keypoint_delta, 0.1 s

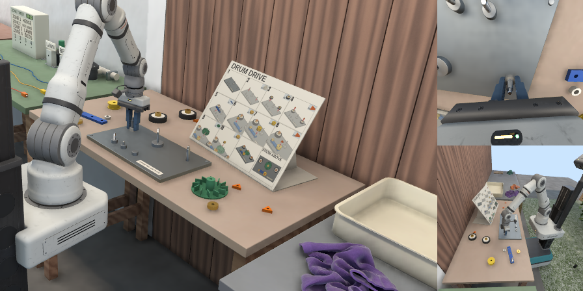R -242 689 1704, 0 100 0, -87 0 49, 20. Camera 706, 4 39 92, 99 -11 0

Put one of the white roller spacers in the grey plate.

R500500500514500492486500508
